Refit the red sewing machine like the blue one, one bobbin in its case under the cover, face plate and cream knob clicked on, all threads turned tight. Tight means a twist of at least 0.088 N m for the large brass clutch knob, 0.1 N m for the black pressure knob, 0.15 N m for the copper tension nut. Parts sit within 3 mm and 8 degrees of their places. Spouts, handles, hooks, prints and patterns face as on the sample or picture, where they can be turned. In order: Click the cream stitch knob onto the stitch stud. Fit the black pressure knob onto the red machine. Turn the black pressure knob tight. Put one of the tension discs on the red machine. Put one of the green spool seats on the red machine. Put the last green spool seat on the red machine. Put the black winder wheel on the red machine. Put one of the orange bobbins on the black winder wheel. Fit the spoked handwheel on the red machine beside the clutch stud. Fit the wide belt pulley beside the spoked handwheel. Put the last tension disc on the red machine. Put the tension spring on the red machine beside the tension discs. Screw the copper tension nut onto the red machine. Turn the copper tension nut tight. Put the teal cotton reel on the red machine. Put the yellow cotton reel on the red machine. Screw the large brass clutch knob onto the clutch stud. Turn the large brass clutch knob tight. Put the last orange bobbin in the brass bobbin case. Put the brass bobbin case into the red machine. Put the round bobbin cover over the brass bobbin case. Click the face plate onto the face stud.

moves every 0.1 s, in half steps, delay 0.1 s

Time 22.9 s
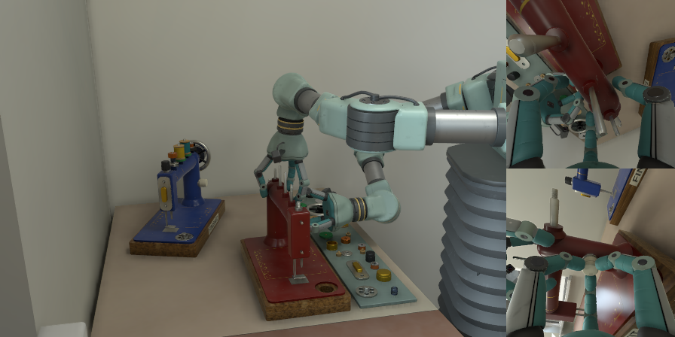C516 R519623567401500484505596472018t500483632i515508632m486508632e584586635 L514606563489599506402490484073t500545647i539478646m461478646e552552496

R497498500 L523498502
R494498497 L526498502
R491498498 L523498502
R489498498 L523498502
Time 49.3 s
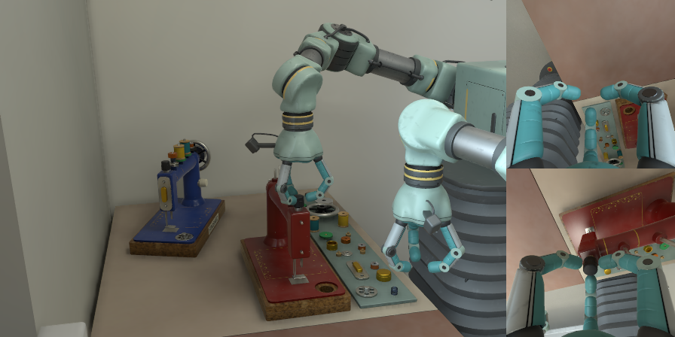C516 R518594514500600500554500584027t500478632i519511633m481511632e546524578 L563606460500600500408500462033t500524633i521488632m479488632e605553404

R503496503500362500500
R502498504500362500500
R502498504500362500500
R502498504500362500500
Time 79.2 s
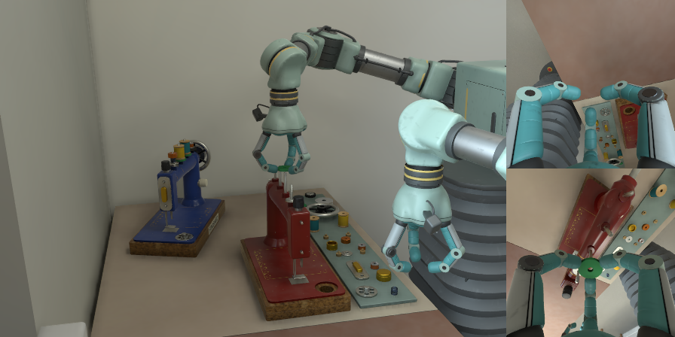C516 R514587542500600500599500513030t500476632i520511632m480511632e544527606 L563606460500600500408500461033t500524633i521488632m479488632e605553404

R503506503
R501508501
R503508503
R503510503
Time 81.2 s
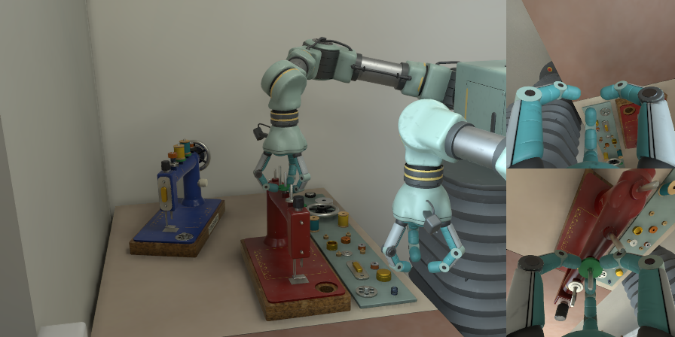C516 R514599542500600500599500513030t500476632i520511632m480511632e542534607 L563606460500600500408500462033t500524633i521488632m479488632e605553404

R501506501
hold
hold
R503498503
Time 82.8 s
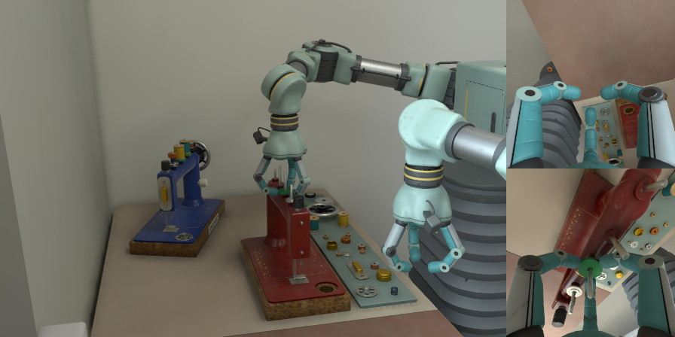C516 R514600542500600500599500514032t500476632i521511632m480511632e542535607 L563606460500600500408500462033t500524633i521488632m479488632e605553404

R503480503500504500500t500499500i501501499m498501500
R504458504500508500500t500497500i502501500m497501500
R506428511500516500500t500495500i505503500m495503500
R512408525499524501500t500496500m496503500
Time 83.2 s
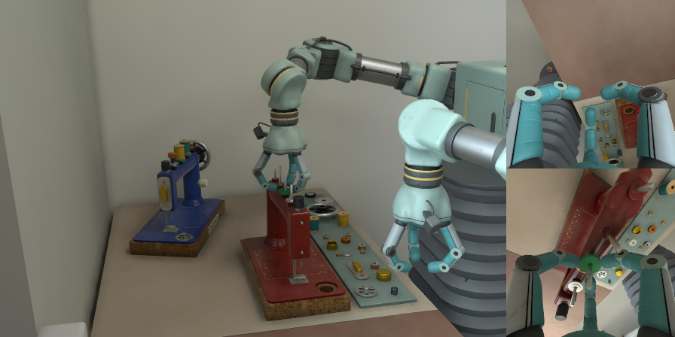C516 R514598542500600500599500512035t500474632i522512632m478512632e542533607 L563606460500600500408500462033t500524633i521488632m479488632e605553404

R527420563499540501500
R542452599499552499500
R551502625500558497500i500501501
R552538632500556497500
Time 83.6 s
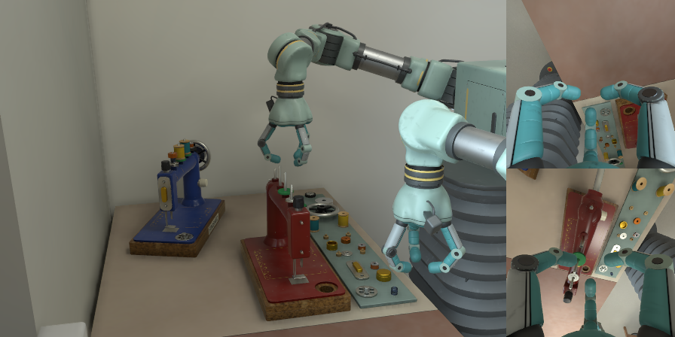C516 R519585553500600500599500487044t500470632i526514632m474515632e546525616 L563606460500600500408500462033t500524633i521488632m479488632e605553404

R551562631500552500500
R548570628500550500500
R545570628500552500500
R539570629501552499500
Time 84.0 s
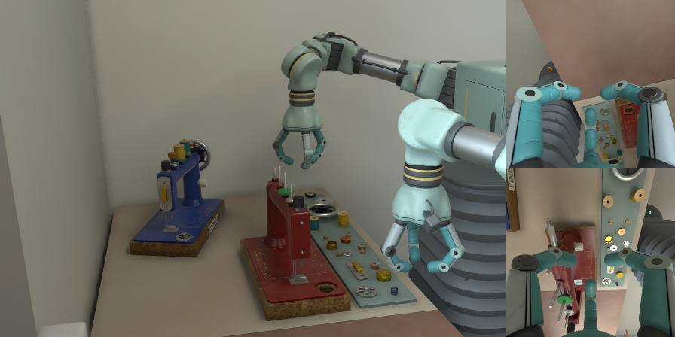C516 R527595576500600499590500456044t500470632i526515633m474515632e553532640 L563606461500600500408500462033t500524633i521488632m479488632e605553404

R534572632501554499500
R525572632501554499500
R518574634500554500500
R511574633500554500500
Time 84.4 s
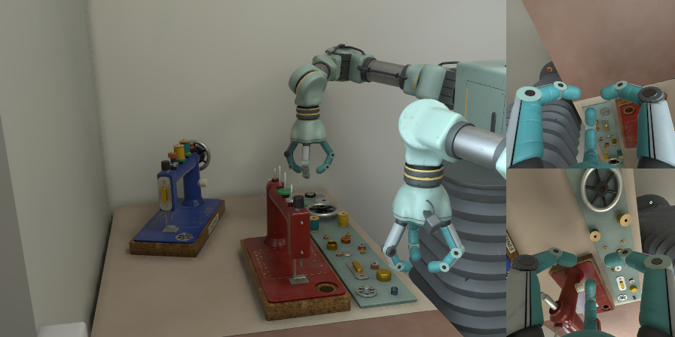C516 R533608599500600499570500429044t500470632i526515633m474515632e565543659 L563606461500600500408500462033t500524633i521488632m479488632e605553404

R504576631500556500500
R500574630501556501500
R494574630503556500500
R494576628503554500500
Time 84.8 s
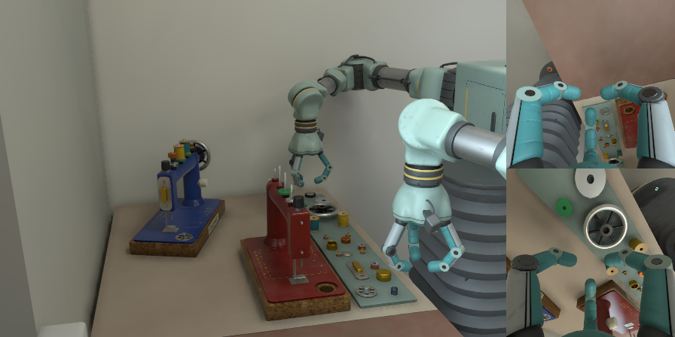C516 R534622623500600499542499409044t500470632i526515633m474515632e580552673 L563606461500600500408500462033t500524633i521488632m479488632e605553404

R493582611500548500500e541524524
R495586588500538500500e526526513
R498576552501524501500e506520503
R500560524e497524497
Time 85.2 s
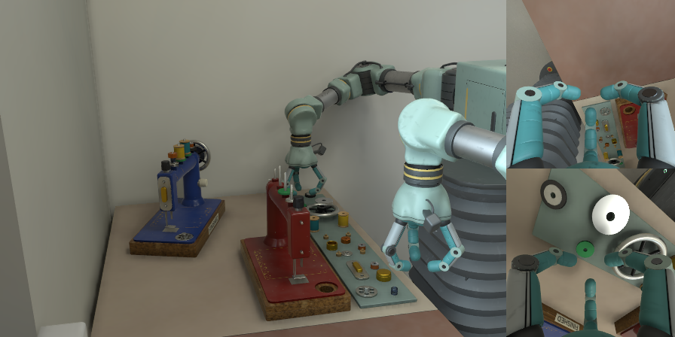C516 R533637642500600499516499401044t500470632i526515633m474515632e589557678 L563606461500600500408500462033t500524633i521488632m479488632e605553404

R502532504e491514495
hold
hold
hold
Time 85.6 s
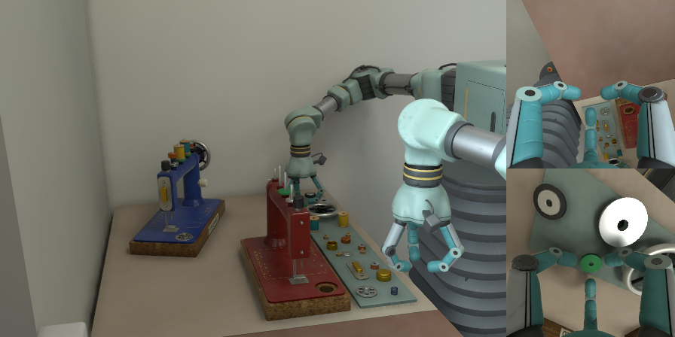C516 R533643644500600500513500401044t500470632i526515633m474515632e589560678 L562606461500600500408500462033t500524633i521488632m479488632e605553404

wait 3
R500498497
R501496496
hold
R501496499
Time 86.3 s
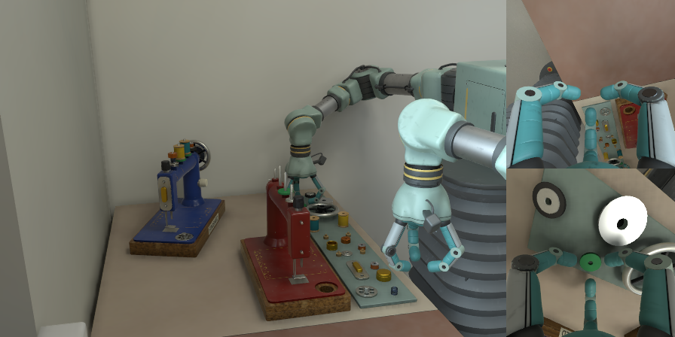C516 R532643643500600500513500401044t500470632i526515633m474515632e589560678 L563606461500600500408500462033t500524633i521488632m479488632e605553404

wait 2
R501498499
R501502499
R501512499
R503518500
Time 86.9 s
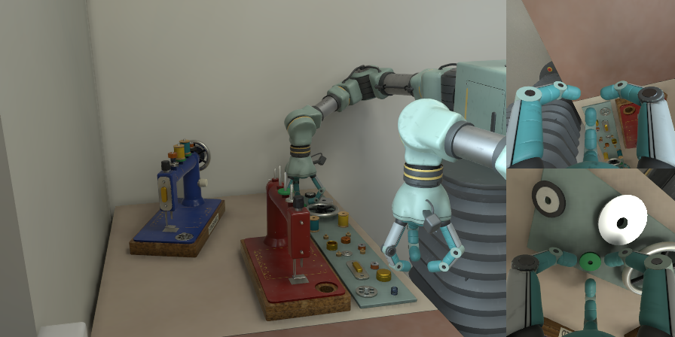C516 R532643643500600500513500401044t500470632i526515633m474515632e588560678 L563606461500600500408500462033t500524633i521488632m479488632e605553404

R504520498497500500500
R503512500t500506500i496497500m504498500
R501506499
Ri496498500m504498500
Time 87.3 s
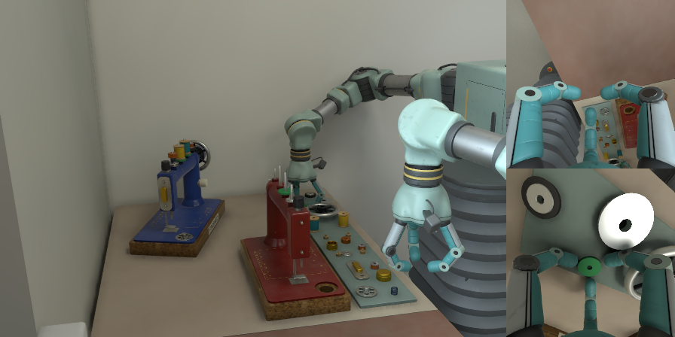C516 R532646643500600499513499401040t500473632i525514632m475514632e588561678 L563606461500600500408500462033t500524633i521488632m479488632e605553404

Rt500503500i496498500m504498500
Rt500502501i496498501m504498501
Rt500502501
Rt500498501i500501501m500500501
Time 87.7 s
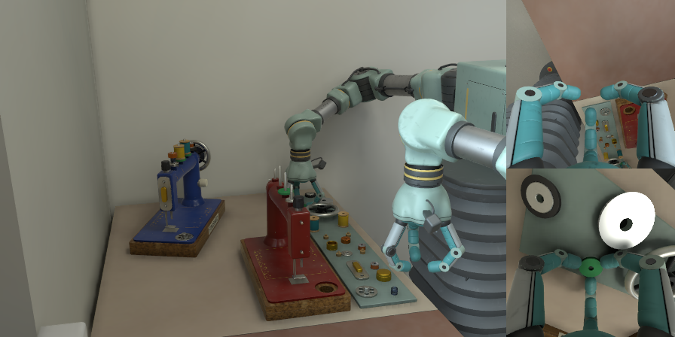C516 R532646643500600499513499401031t500477632i521511632m480512632e588561678 L563606461500600500408500462033t500524633i521488632m479488632e605553404

Rt500501499i496498498m504498498
R504500501t500501498m504498497
R504498501t500503499i495498498m505497498
R504488501
R503474500
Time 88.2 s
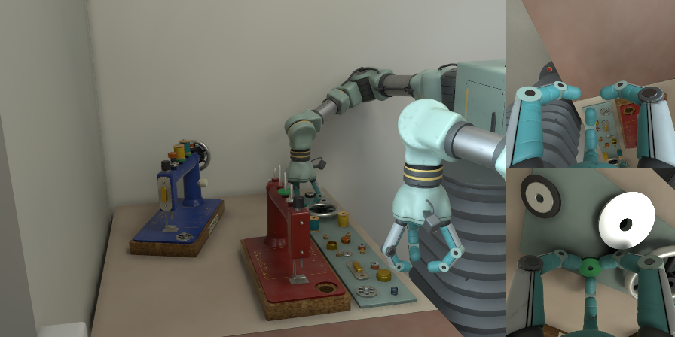C516 R532647643500600499513499401030t500477631i520511632m480511632e588561678 L563606461500600500408500462033t500524633i521488632m479488632e605553404

R500450492
R495422476500498500500t500503499i497497498
R489400449500494500500t500503498i496497497m505498497
R482390419500488500500t500504498i495496497
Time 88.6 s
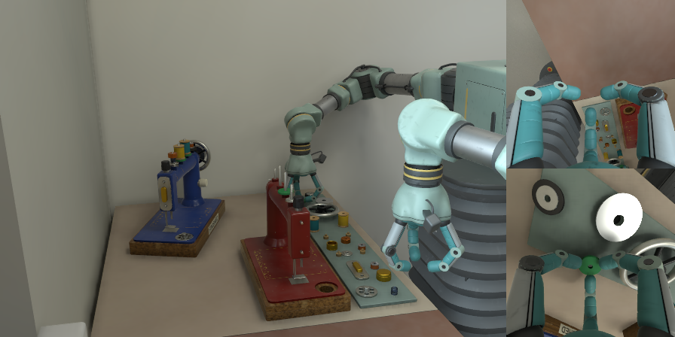C516 R532640642500600499513499401028t500477632i519511632m481510632e589559678 L563606461500600500408500462033t500524633i521488632m479488632e605553404

R479390393500484500500i494496497m506497497e433456460 Le497500503
R477390381501484499500t500505497i494495496m507497496
R476392378501484499500t500506497i493495496m508496496
R475394376500484500500i492494495m508496495
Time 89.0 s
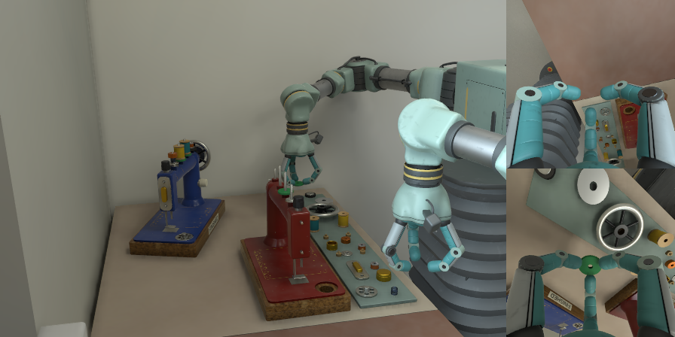C516 R528621625500600499521499402028t500477632i519511632m481510632e580552673 L563606461500600500408500461033t500524633i521488632m479488632e605553404

R475400374500482500500
R472404371500482500500t500507496i491493494m510495494
R472412365500482500500
R470420361499480501500t500508495i490492493m511494493
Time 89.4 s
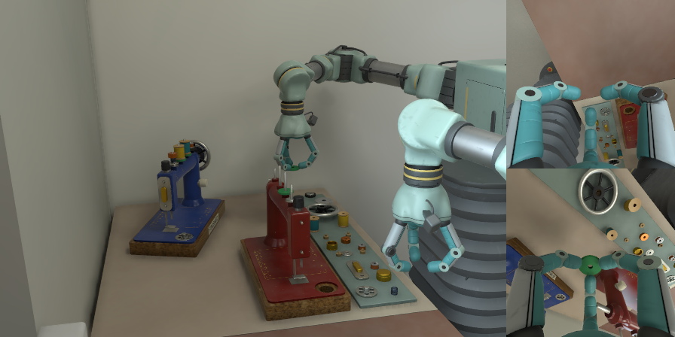C516 R523603603500600500531500405028t500477632i519511632m481510632e565543660 L563606461500600500408500462033t500524633i521488632m479488632e605553404

R471428357499480501500
R471436354500480500500t500510494i489491492m512494492
R471444357500480500500i488491492m513493492
R472450362500480500500t500511494i487490491m514493491
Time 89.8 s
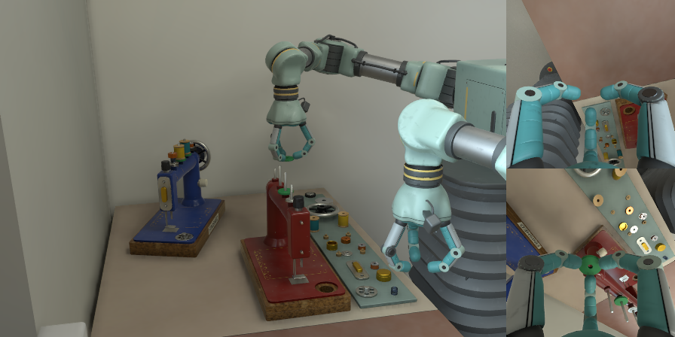C516 R518591581500600500541500409028t500477632i519511632m481510632e552534639 L563606461500600500408500462033t500524633i521488632m479488632e605553404

R477468386499484501500
R484494423499490501500t500512493i486489490m515492490
R493512464
R498512490t500513492i485489489m516492489
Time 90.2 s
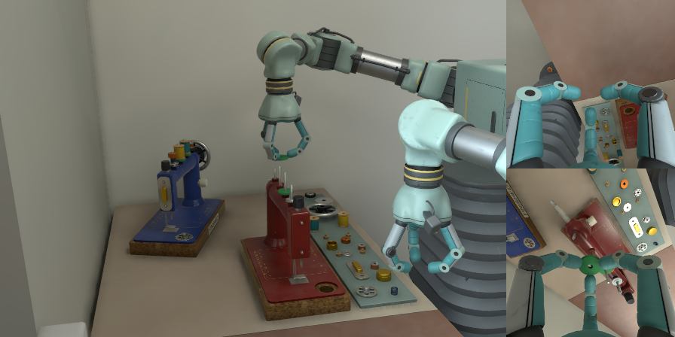C516 R513584558500600501551500414028t500477632i519511632m481510632e545529619 L563606460500600500408500462033t500524633i521488632m479488632e605553404

Rt500513491i484488488m517491488
hold
Rt500514491i483487487m518491487
Rt500515490i483487486m519490486
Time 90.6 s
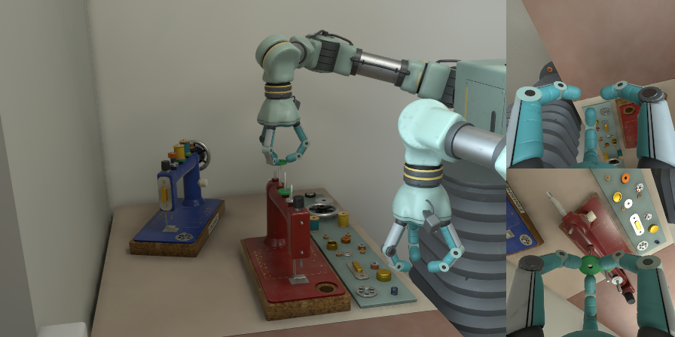C516 R512586555500600500552500414028t500477632i519511632m481510632e544530618 L563606461500600500408500462033t500524633i521488632m479488632e605553404

hold
Rt500516490i482486485m520490485
R503500506t500516489i481486484m521489484
hold
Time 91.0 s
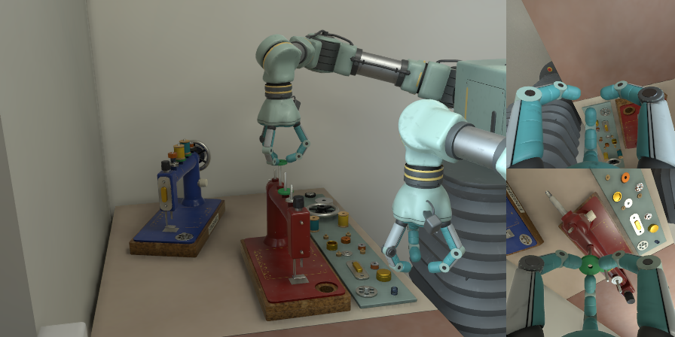C516 R512586555500600500552500414028t500477632i519511632m481510632e544530618 L563606460500600500408500461033t500524633i521488632m479488632e605553404

R503498506t500517488i480485483m522489483
hold
Rt500518487i479484481m523488481
hold
hold
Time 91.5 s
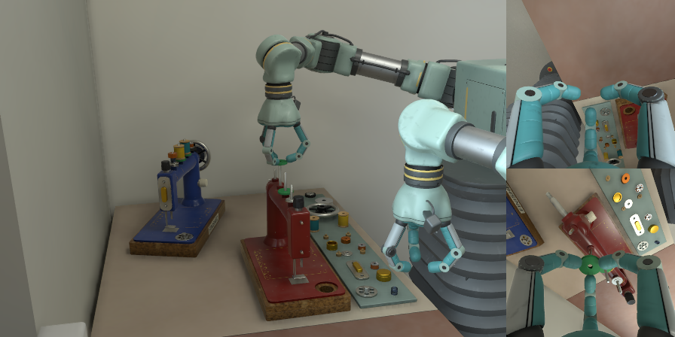C516 R512586555500600500552500414028t500477632i519511632m481510632e544531618 L563606460500600500408500462033t500524633i521488632m479488632e605553404

R503500503t500519486i478484480
R501504501500498500500
R501506501
R501508501
R503506503
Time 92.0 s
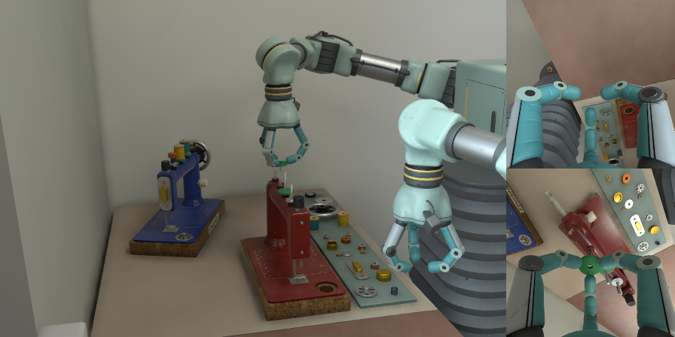C516 R512587555500600500552500415028t500477632i519511632m481510632e544531618 L563606460500600500408500462033t500524633i521488632m479488632e605553404

R503508503
R503508503
R503510503
R503512503
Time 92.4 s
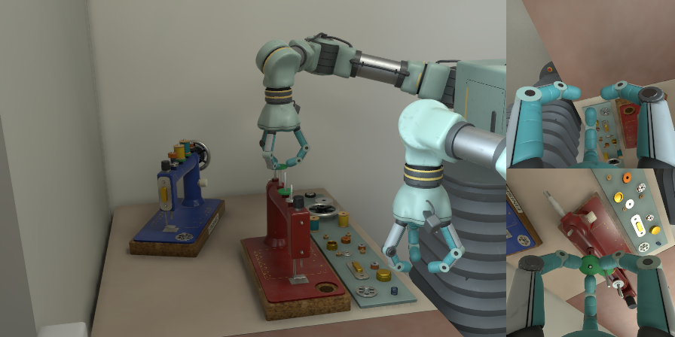C516 R512589555500600500552500415028t500477633i519511632m481510632e544532618 L563606460500600500408500462033t500524633i521488632m479488632e605553404

R503512503i479483480
R503512503
R503512503
R503512503
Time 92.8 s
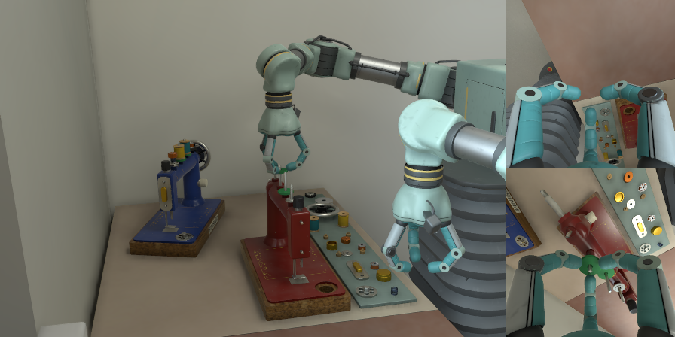C516 R512591555500600500552500415028t500477633i519511632m481510632e544534618 L563606460500600500408500462033t500524633i521488632m479488632e605553404

R503512503
R501510501
R501510501
R501512501
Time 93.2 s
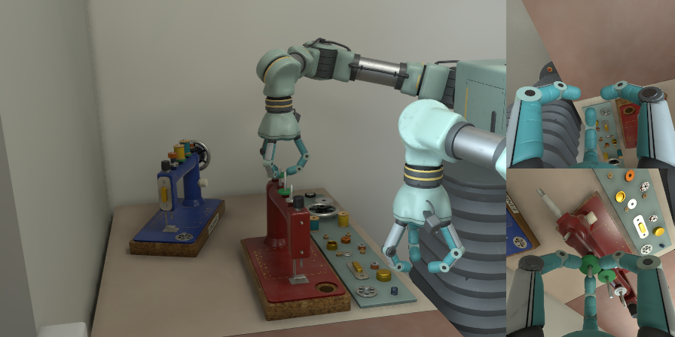C516 R512594555500600500552500415028t500477633i519511632m481510632e543535618 L563606460500600500408500462033t500524633i521488632m479488632e605553404

R503512503
R503512503
R503510503499500501500
R503510503
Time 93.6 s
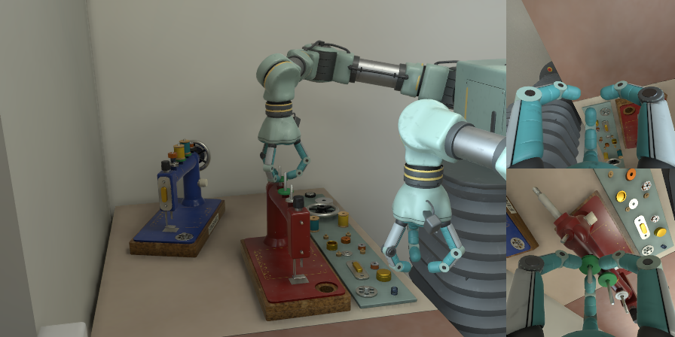C516 R512596555500600500552500415028t500477633i519511632m481510632e543537619 L563606460500600500408500462033t500524633i521488632m479488632e605553404

R503510503
R501510501
R501508501
hold
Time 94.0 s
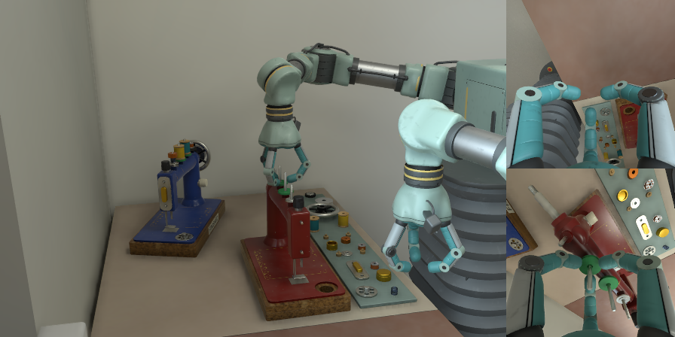C516 R512598555499600500552500415028t500477633i519511632m481510632e543538619 L563606460500600500408500462033t500524633i521488632m479488632e605553404

R503500503
Rt500520485i479482480
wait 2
Rt500511493i488490491m513493492
Rt500500499i499500500m501500500
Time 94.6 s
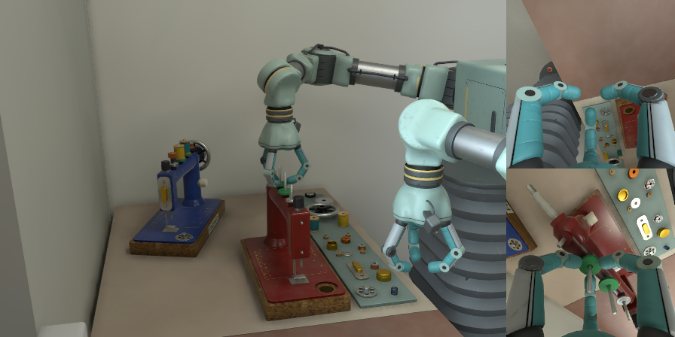C516 R512599555499600500552500415028t500477633i519511632m481510632e543539619 L563606460500600500408500462033t500524633i521488632m479488632e605553404

Rt500498500i501501500m499501500
R503494503t500499500i501500500
R502478504t500498500i502501500m498501500
R500460508t500494500i506504500m494504500
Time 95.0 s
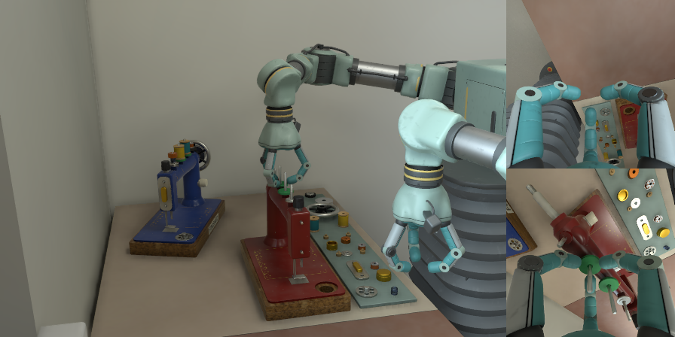C516 R512599555500600500552500415029t500476632i519511632m481510632e543539619 L563606460500600500408500462033t500524633i521488632m479488632e605553404

R490444534
R480444566m495503500
R466480602
R460524623500502500500
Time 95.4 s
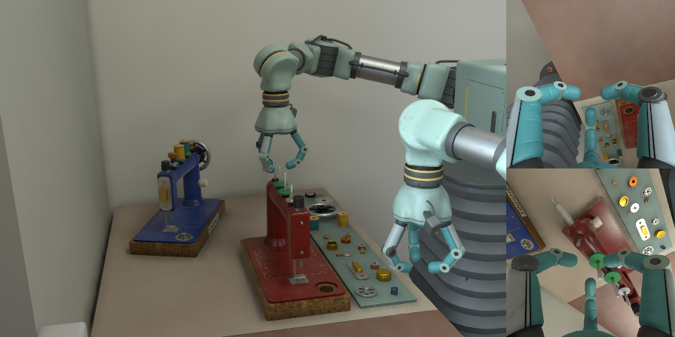C516 R510590562499600500552500415042t500471632i525514632m475514632e545534622 L563606460500600500408500462033t500524633i521488632m479488632e605553404

R458560635
R463570637
R476570638
R492570639
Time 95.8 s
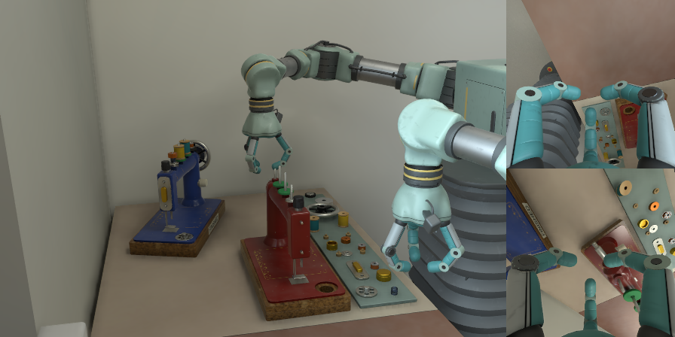C516 R503598582500600499552500414043t500470632i525515632m474514632e549538636 L562606461500600500408500462033t500524633i521488632m479488632e605553404

R512568641500502500500
R527568639
R544564638
R558562635
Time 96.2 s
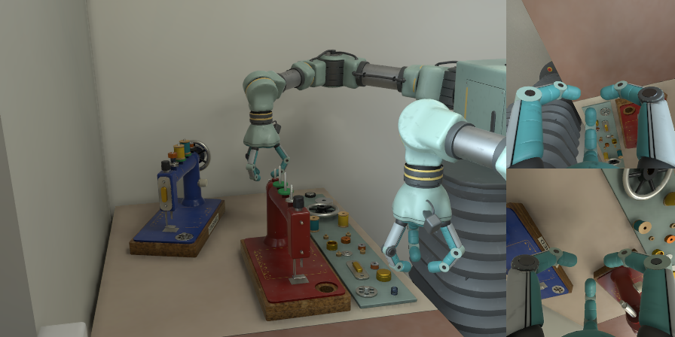C516 R504612610500600499551499414043t500470632i525515632m474514632e558546652 L563606461500600500408500462033t500524633i521488632m479488632e605553404

R571558630
R579556624
R587552621
R591550619
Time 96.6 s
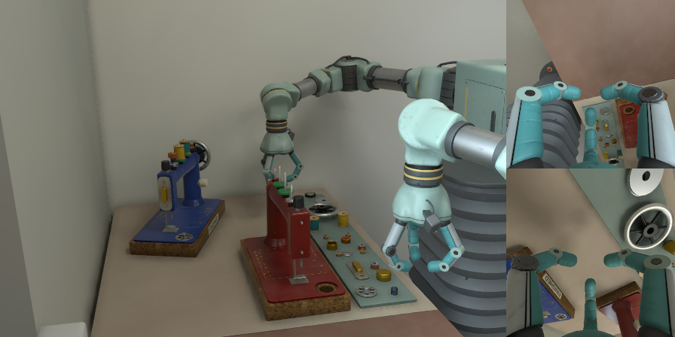C516 R515622630500600499551499414043t500470632i525515632m474514632e573552668 L563606461500600500408500462033t500524633i521488632m479488632e605553404

R594550616501502499500
R593550615
R588550608
R579548600
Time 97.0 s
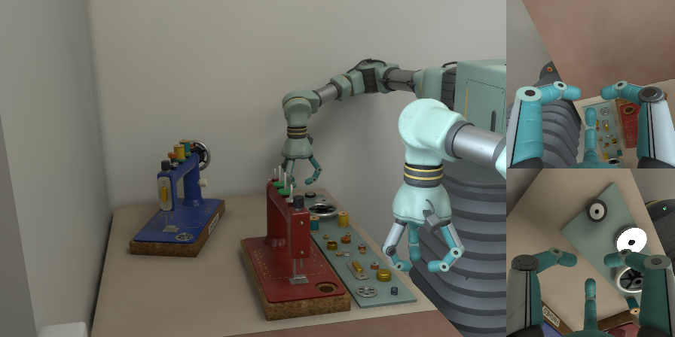C516 R533632653500600499550499414043t500470632i525515632m474514632e593556680 L563606461500600500408500462033t500524633i521488632m479488632e605553404

R557548568
R531544537
R510528509
R501512501
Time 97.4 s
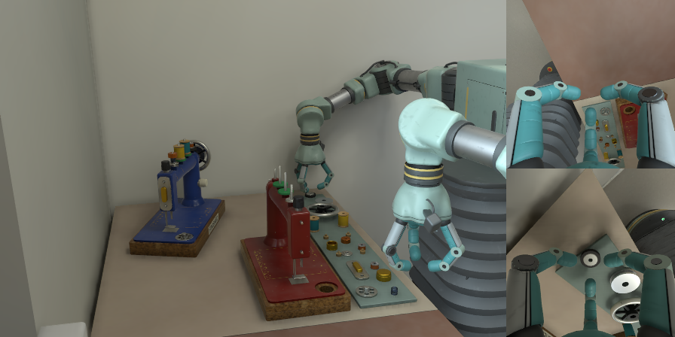C516 R542640664500600499550499414043t500470632i525515632m474514632e605557685 L563606461500600500408500462033t500524633i521488632m479488632e605553404

hold
hold
hold
hold
